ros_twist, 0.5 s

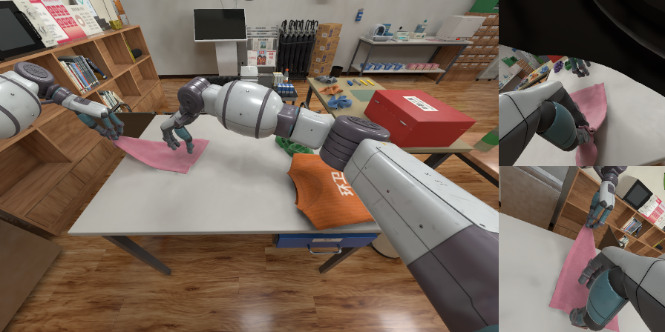R 752 273 925, 1 0 -100, 39 92 0, 53, tips 21 21 153, 30 95 155, 6 94 155. L 800 566 949, 1 -9 -100, -14 99 -9, 1, tips 20 -44 154, 29 -65 156, 6 -66 153. Base. Head 0 46. Camera 228 0 1355, 70 0 -72, 0 -100 0

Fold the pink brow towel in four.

right_twist: {linear: {x: -0.001, y: 0.005, z: -0.004}, angular: {x: 0.00, y: 0.00, z: 0.02}}
right_gripper: {position: 0.053}
right_thumb: {thumb_x: 0.000, thumb_y: 0.000, thumb_z: 0.000}
right_index: {index_x: 0.000, index_y: 0.000, index_z: 0.000}
right_middle: {middle_x: 0.000, middle_y: 0.000, middle_z: 0.000}
left_twist: {linear: {x: -0.001, y: 0.004, z: -0.005}, angular: {x: 0.00, y: 0.00, z: 0.00}}
left_gripper: {position: 0.000}
left_thumb: {thumb_x: 0.000, thumb_y: 0.000, thumb_z: 0.000}
left_index: {index_x: 0.000, index_y: 0.000, index_z: 0.000}
left_middle: {middle_x: 0.000, middle_y: 0.000, middle_z: 0.000}
cmd_vel: {linear: {x: 0.000, y: 0.000}, angular: {z: 0.000}}
head: {pan: 0.00, tilt: 0.00}
